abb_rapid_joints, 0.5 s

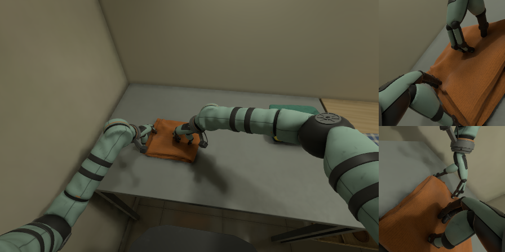R joints 80 18 -92 66 105 -35 -12, 492 94 20, 1 0 -100, 21 98 0, 32, tips 13 17 104, 18 62 105, 3 62 105. L joints 14 25 -10 107 47 -84 33, 479 238 14, 1 0 -100, -98 22 -2, 81, tips 13 9 104, 18 -88 104, 4 -90 105. Torso joints 274. Base. Head 8 46. Camera 119 12 596, 62 10 -78, 14 -99 -1
T_ROB_R: MoveAbsJ [79.6,18.1,-92.1,66.2,105.3,-34.8,-12.3], vmax, fine, tool0;
T_ROB_R: g_MoveTo 32.1;
T_ROB_R: Set_thumb [12.6,17.0,104.5];
T_ROB_R: Set_index [17.7,61.8,104.6];
T_ROB_R: Set_middle [3.4,61.7,104.6];
T_ROB_L: MoveAbsJ [13.9,25.4,-10.3,106.8,46.6,-84.1,32.7], vmax, fine, tool0;
T_ROB_L: g_MoveTo 80.6;
T_ROB_L: Set_thumb [12.8,9.1,103.7];
T_ROB_L: Set_index [17.9,-88.2,104.4];
T_ROB_L: Set_middle [4.0,-89.8,105.0];
Set_torso [274.3];
Set_base [0.0,0.0,0.0];
Set_head [8.0,46.0];

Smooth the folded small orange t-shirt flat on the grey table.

T_ROB_R: MoveAbsJ [79.3,17.7,-92.0,65.6,105.4,-34.9,-12.8], vmax, fine, tool0;
T_ROB_R: g_MoveTo 32.3;
T_ROB_R: Set_thumb [13.5,17.0,104.6];
T_ROB_R: Set_index [17.9,62.4,105.0];
T_ROB_R: Set_middle [3.4,61.7,105.6];
T_ROB_L: MoveAbsJ [13.7,25.9,-9.5,106.2,46.8,-84.3,33.1], vmax, fine, tool0;
T_ROB_L: Set_thumb [12.8,9.1,102.7];
T_ROB_L: Set_index [17.8,-87.8,105.2];
T_ROB_L: Set_middle [3.6,-89.1,105.2];
Set_base [0.0,-0.1,0.0];
Set_head [7.9,46.0];
